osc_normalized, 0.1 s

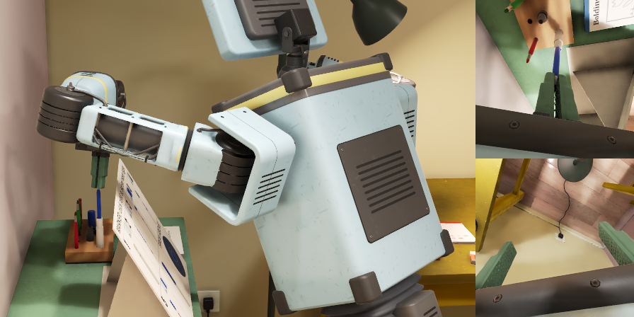R 461 -441 175, -1 0 -100, 0 100 0, 110. L 486 242 189, -11 23 -97, -91 -42 1, 4. Base. Camera -867 1301 762, 63 -72 -29, -75 -66 3

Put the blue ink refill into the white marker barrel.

[0.000, 0.000, 0.000, 0.000, 0.000, 0.000, -1.00, 0.000, 0.000, -0.072, 0.000, 0.000, 0.000, 1.00, 0.000, 0.000, 0.000]
